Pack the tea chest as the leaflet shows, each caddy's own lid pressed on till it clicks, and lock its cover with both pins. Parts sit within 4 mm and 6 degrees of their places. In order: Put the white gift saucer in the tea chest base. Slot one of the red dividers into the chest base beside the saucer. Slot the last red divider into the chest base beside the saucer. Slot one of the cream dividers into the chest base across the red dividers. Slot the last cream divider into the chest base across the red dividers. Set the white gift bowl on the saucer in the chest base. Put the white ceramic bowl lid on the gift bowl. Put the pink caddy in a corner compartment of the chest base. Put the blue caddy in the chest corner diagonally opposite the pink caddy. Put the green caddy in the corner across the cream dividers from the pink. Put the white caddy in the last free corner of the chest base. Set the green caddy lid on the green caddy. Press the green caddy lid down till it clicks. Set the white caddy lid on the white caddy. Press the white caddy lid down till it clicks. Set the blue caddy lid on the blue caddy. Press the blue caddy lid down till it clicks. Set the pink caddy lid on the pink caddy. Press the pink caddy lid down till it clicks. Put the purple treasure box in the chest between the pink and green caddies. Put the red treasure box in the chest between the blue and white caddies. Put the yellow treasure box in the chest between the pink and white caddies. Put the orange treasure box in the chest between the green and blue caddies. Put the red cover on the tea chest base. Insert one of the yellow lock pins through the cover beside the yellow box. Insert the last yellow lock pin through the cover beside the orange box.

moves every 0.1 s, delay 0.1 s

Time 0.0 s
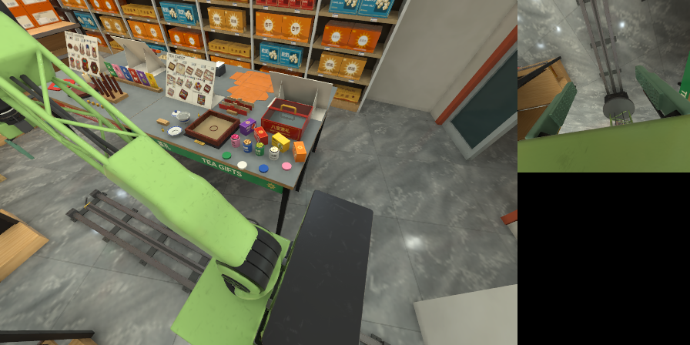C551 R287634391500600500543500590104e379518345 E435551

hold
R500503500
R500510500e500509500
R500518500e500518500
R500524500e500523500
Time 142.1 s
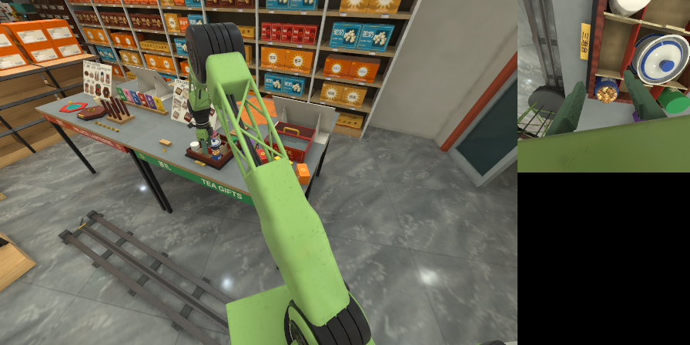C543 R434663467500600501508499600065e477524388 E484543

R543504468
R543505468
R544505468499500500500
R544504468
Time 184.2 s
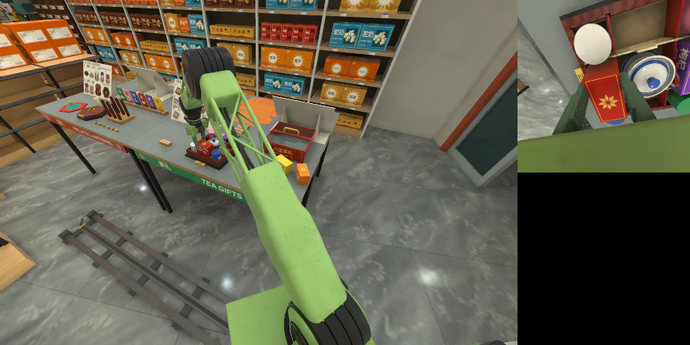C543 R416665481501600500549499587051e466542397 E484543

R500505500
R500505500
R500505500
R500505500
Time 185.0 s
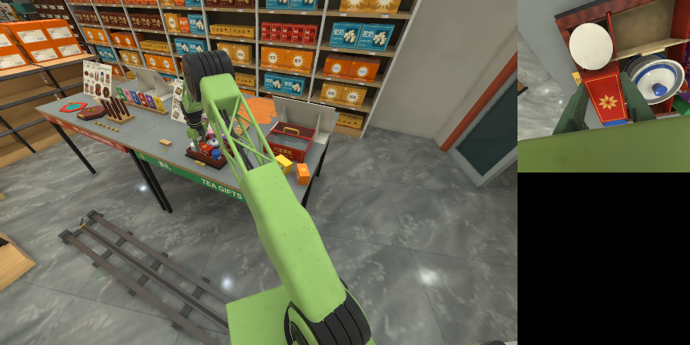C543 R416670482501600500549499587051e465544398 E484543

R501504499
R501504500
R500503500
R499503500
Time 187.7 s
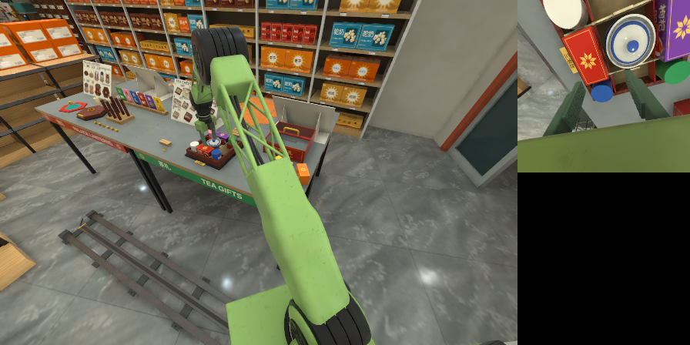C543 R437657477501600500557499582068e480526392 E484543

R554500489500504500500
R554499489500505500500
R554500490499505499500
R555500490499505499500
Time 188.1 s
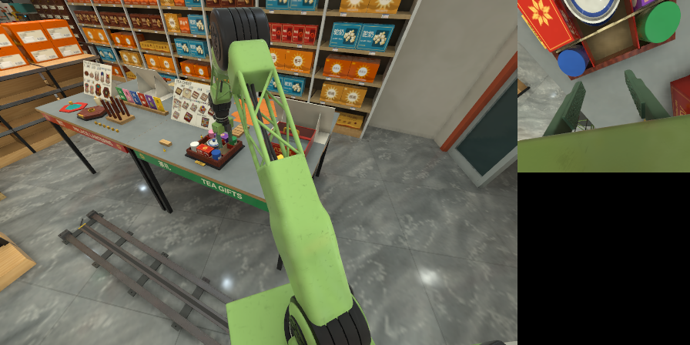C543 R460657473500600501562499578068e494518390 E484543

R554500489500504500500
R554499489500504500500
R554500489500505500500
R554501490500505500500
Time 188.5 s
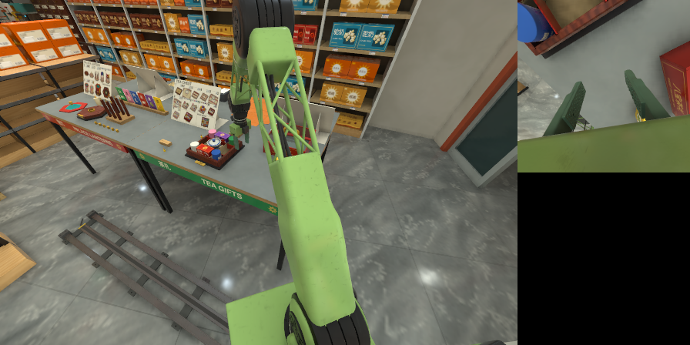C543 R483657469501600500567499574068e507512389 E484543

R554499489500505500500
R554500489500504500500
R554500489499504500500
R554499490499505499500
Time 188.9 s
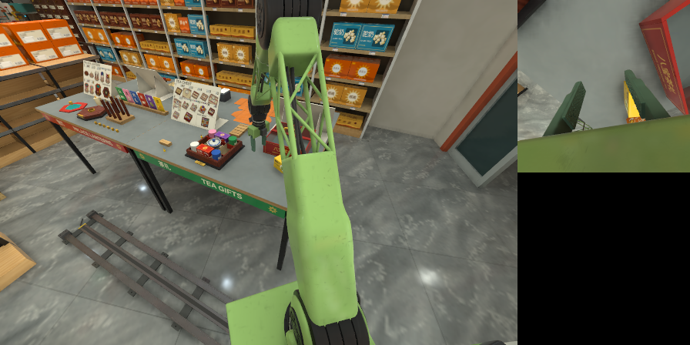C543 R506657464500600501572500569068e521508387 E484543

R553501490500505499500
R545509491500505500500
R535516493500504500500
R520519496500503500500
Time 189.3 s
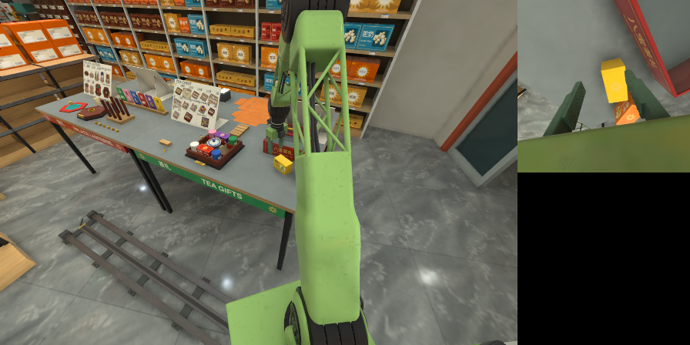C543 R527659460500600500577500564068e533507388 E484543

R508515498
R501509500500501499500
hold
hold
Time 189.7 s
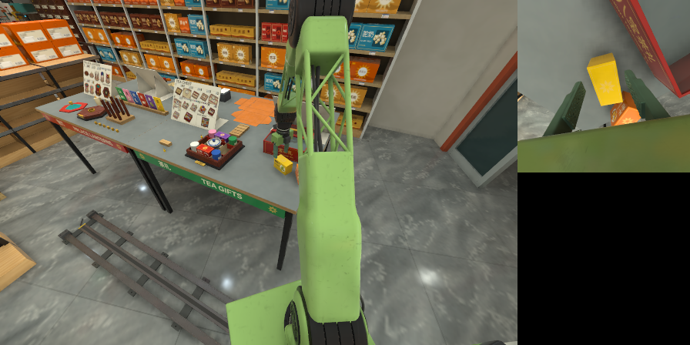C543 R530665459500600500578499562068e534509390 E484543

hold
hold
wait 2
R500507500500500501500
R500514500
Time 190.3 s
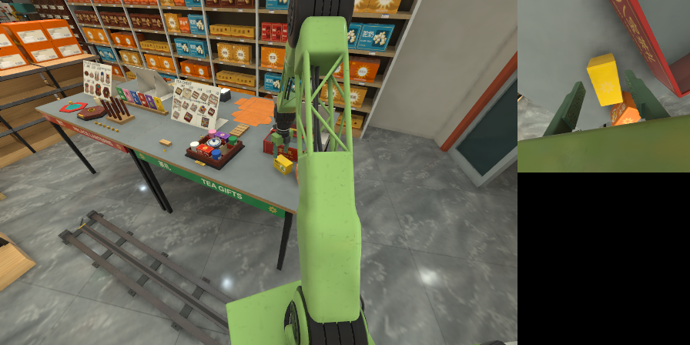C543 R530665459500600501578499562068e534509390 E484543

R500520500
R500521500499500500500
R500518500
R500512500
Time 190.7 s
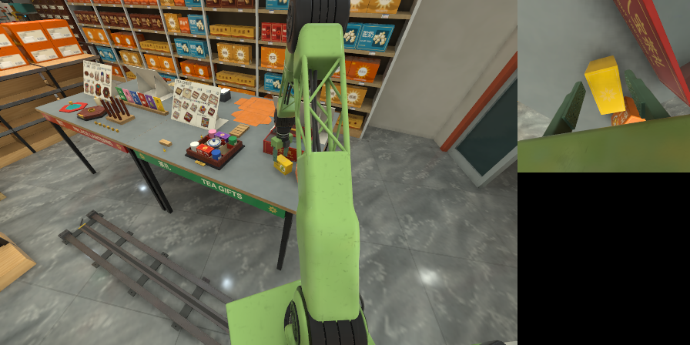C543 R530673459500600500578500562068e534515395 E484543

hold
R500502500
R500501500500500500480
R500500500
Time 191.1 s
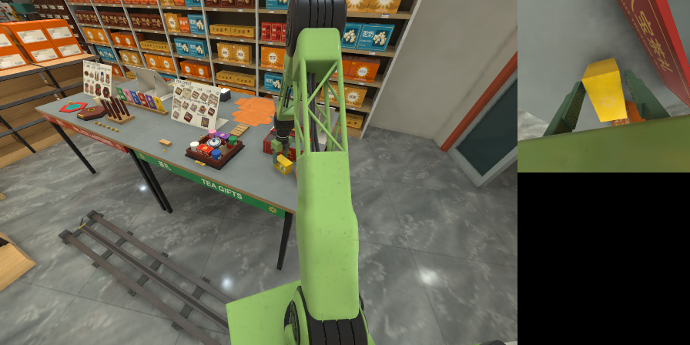C543 R530675459500600500578500562068e534515396 E484543

hold
hold
hold
hold
R500491500
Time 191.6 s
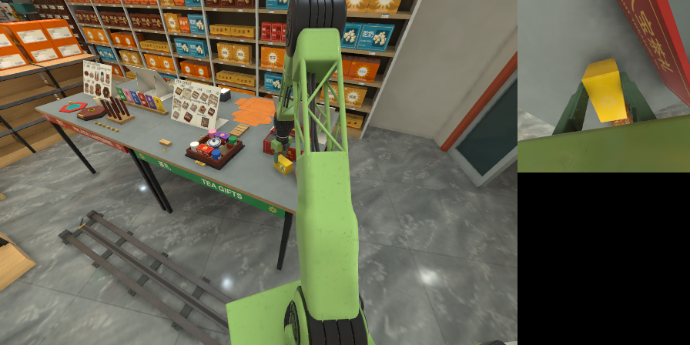C543 R530675459500600500578500562051e534515396 E484543

R499481500500501500500
R496468501500506500500
R490461505500511500500
R475469512500513500500
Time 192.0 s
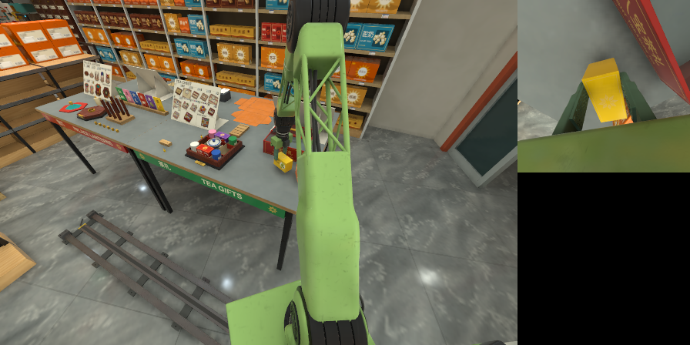C543 R529666460500600500582501557051e533509389 E484543

R460483519500513500500
R453494523500513500500
R452494522500513500500
R453494522500513500500
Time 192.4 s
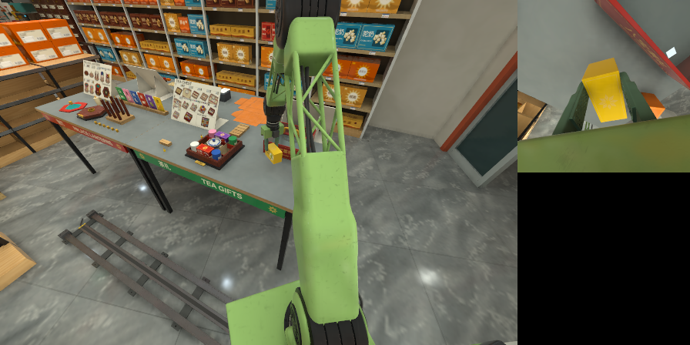C543 R513658468500600500592500540051e522511390 E484543

R453495522500512500500
R453495522501512500500
R452494522501513500500
R452495522500513500500
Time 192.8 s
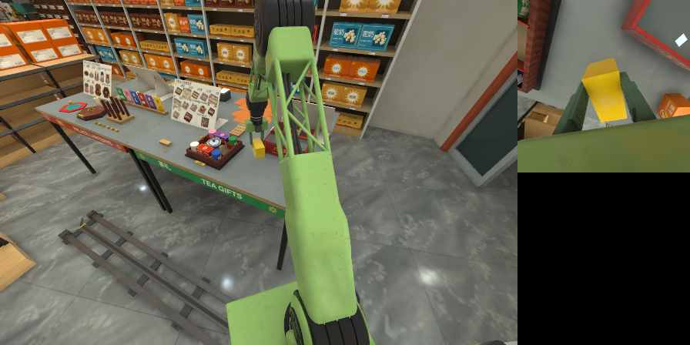C543 R490656478500600500598500520051e510516394 E484543

R453495522500512501500
R453494522500512501500
R453494522500513500500
R453495523501513500500
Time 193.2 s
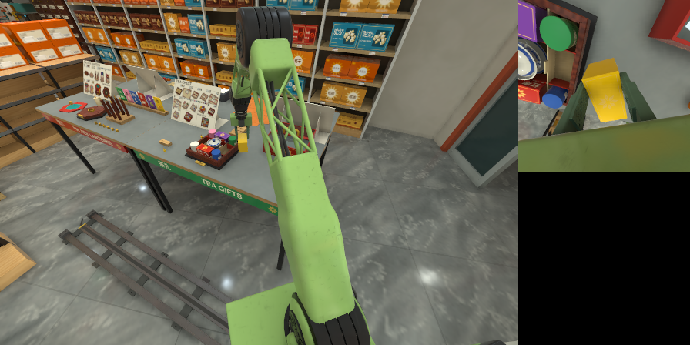C543 R472654486500600500600500504051e499524398 E484543

R453495522501512500500
R453494522500512500500
R452496522500513501500
R453495523501513501500
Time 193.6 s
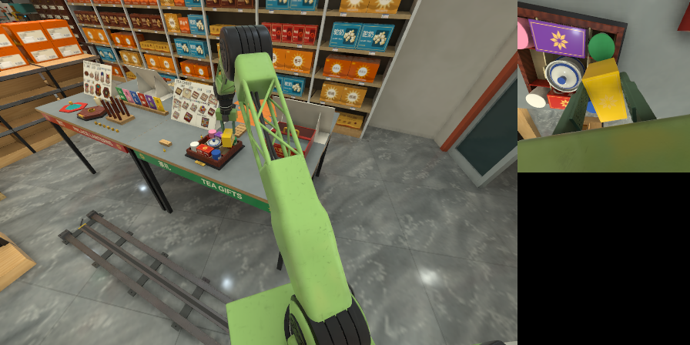C543 R452651496500600500599499485051e487534402 E484543

R453494522501512500500
R453495522500512500500
R453496522500513500500
R455499522500513500500
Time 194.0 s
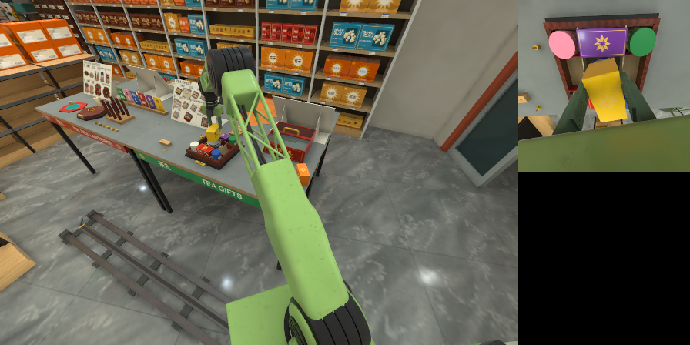C543 R432649505500600500594500466051e476549407 E484543

R459506519501513501500
R475520512501510501500
R491530504500505500500
R499528500500502500500
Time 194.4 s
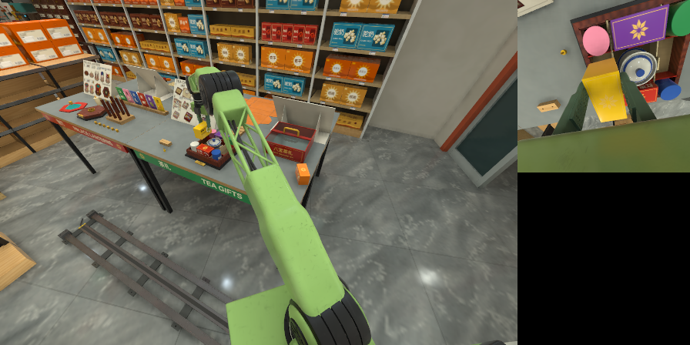C543 R418654512500600500587500451051e468564412 E484543

R501518499
R501508500
hold
R500500500
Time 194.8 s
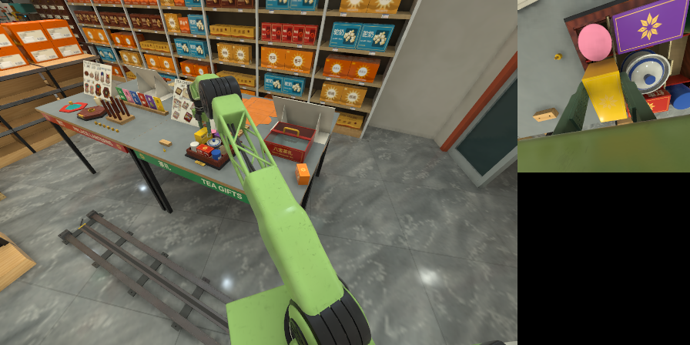C543 R418661512500600500587500451051e468566413 E484543

hold
hold
hold
hold
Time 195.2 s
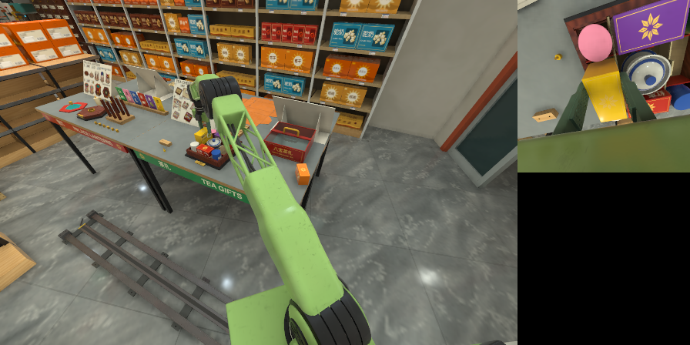C543 R418661512500600500587500451051e468565413 E484543

hold
R500502500
R499504499499500501500
R499505499
R500505500
R500505500
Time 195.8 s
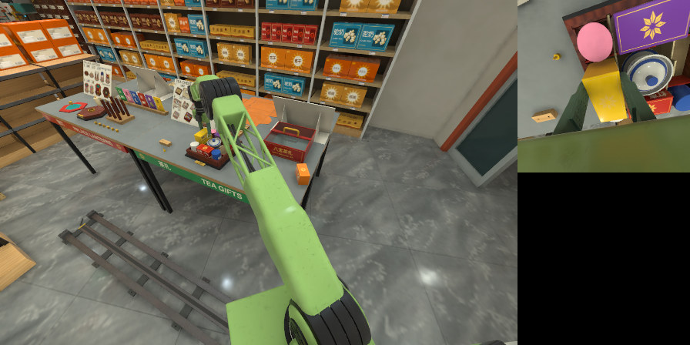C543 R418663511499600500587500451051e468566413 E484543

R500505500
R500504500
R500504500
R500505500
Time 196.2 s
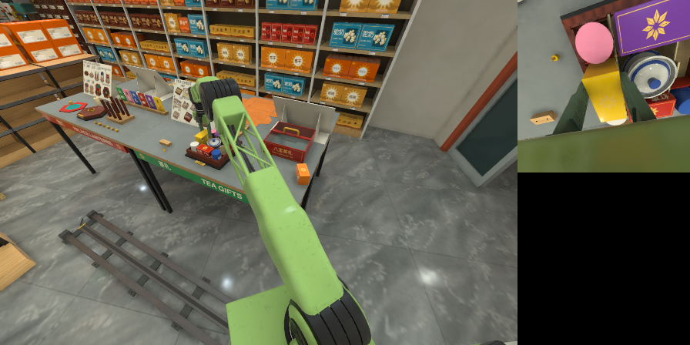C543 R418665511499600500587500451051e468567413 E484543

R500505500
R500505500
R500505499
R500506499
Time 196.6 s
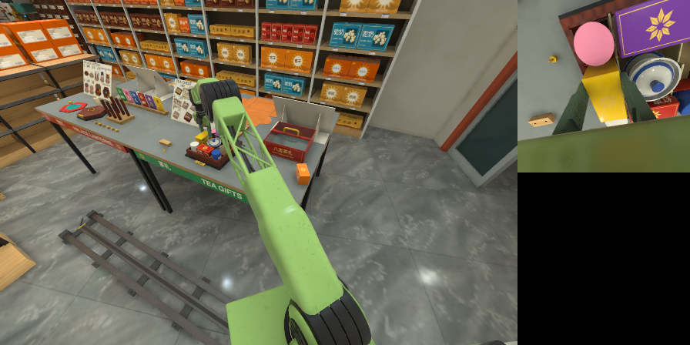C543 R418668512499600500587500451051e468568414 E484543

R500506500
R500505500
R500504500
R500504500
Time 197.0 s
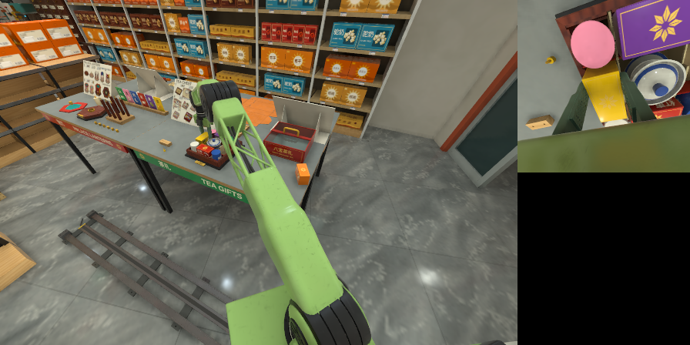C543 R418670511499600500587500451051e467569414 E484543

R500505500
R500504500
R500502500
R500501500
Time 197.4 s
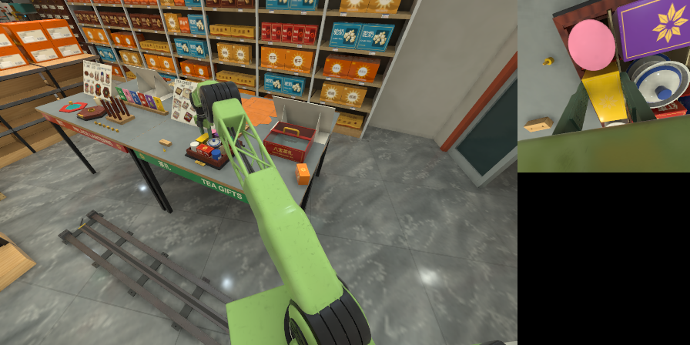C543 R418672511499600500587500451051e467570415 E484543

hold
hold
R500500500500500500510
R500500500500500500505
hold
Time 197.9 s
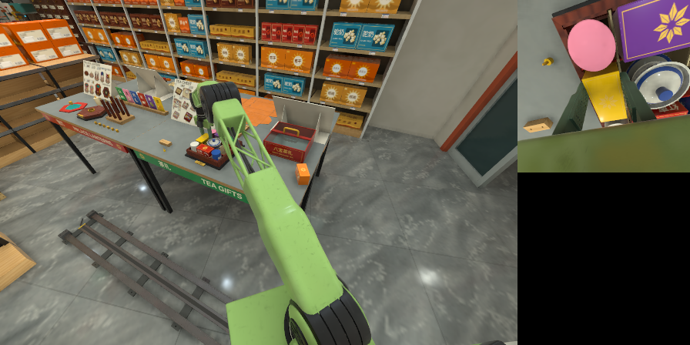C543 R418672511499600500587500451057e467570415 E484543

hold
hold
hold
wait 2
R500491500
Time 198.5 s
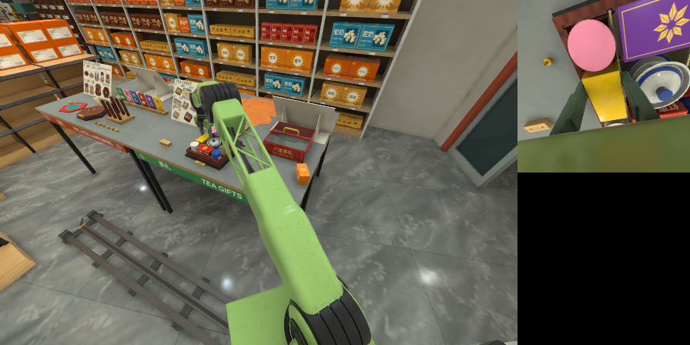C543 R418672511499600500587500451056e467570415 E484543

R501480500500500500512
R505466497500498500500
R512461493500495500500
R527472484500493500500
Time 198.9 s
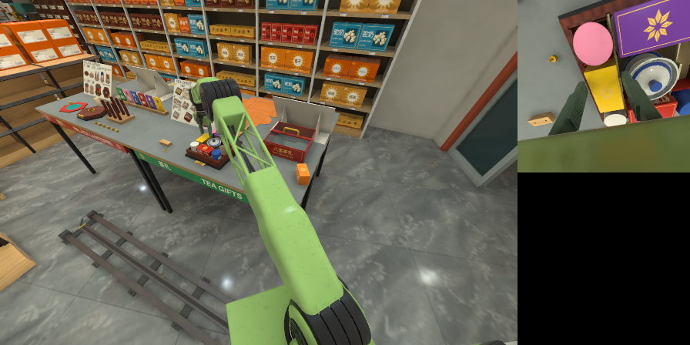C543 R419662510500600500588500453068e470562412 E484543

R541490477500493500500
R548500474500493500500
R549500473500493500500
R548500472500493500500
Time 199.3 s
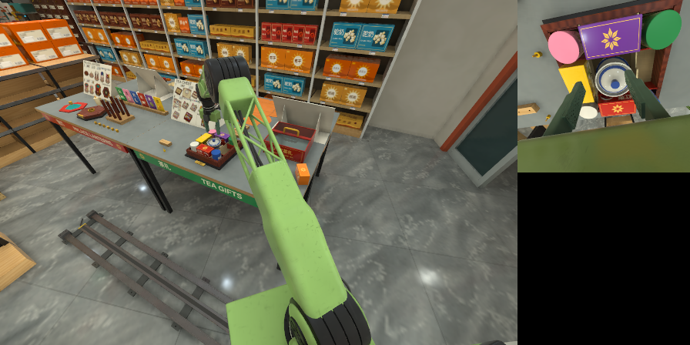C543 R436658501499600500593501462068e481542405 E484543

R548501473499493499500
R548501473499492499500
R548502473500492500500
R549501472500493500500
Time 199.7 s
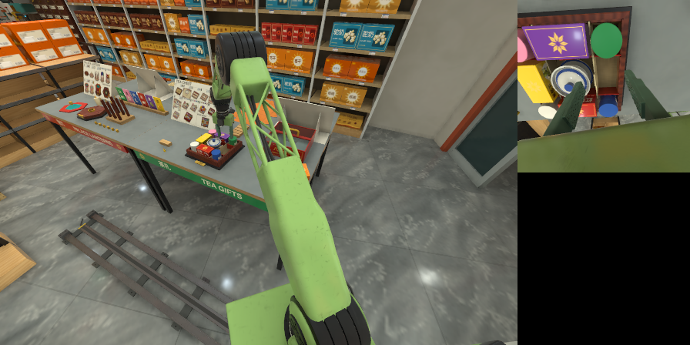C543 R457658489499600500596500473068e493528399 E484543

R548500473500493499500
R548501473499493499500
R548501473499493500500
R548501473500493500500
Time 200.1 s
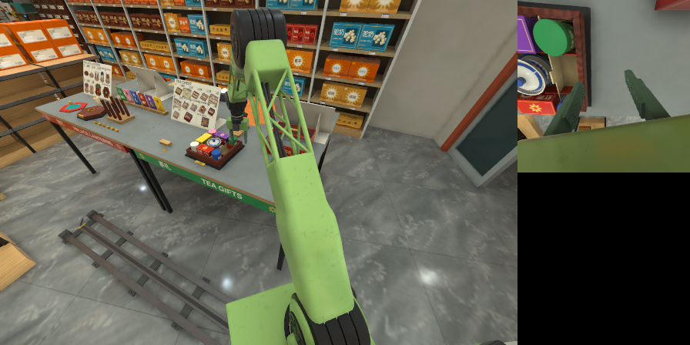C543 R477659478500600500599500483068e504518394 E484543

R548501473500493500500
R548500473500493499500
R549501473499493499500
R548501472499493500500
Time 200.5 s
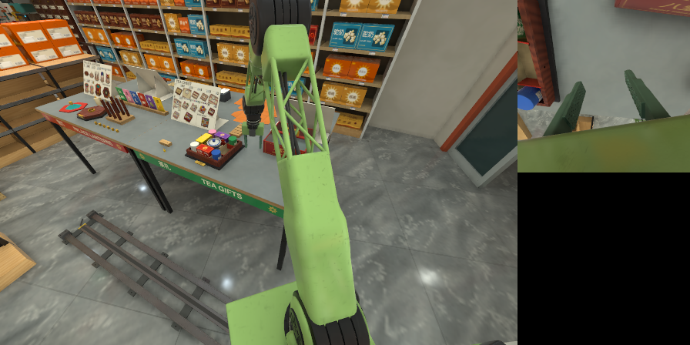C543 R498659466500600501600500494068e516510389 E484543

R548501473500493500500
R548501473500493499500
R547501473500493499500
R544501475499493500500
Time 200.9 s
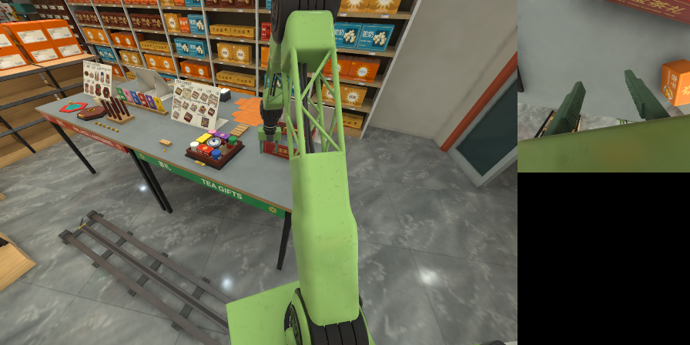C543 R519660455500600500600500504068e528504384 E484543

R539500478499494500500
R528501485
R517501490500498499500
R508501495
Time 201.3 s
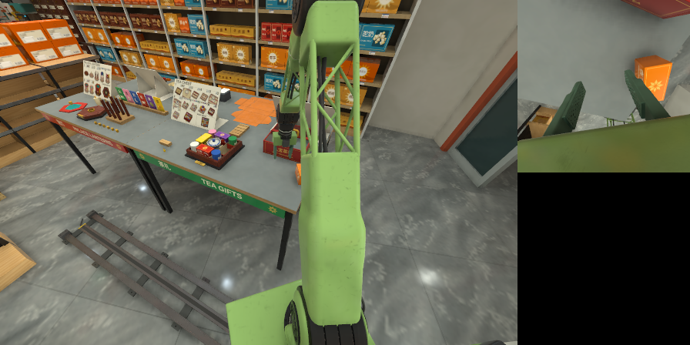C543 R533660447499600500599501511068e536501381 E484543

hold
R500500500500500500500
hold
hold
R500500501 B500499499
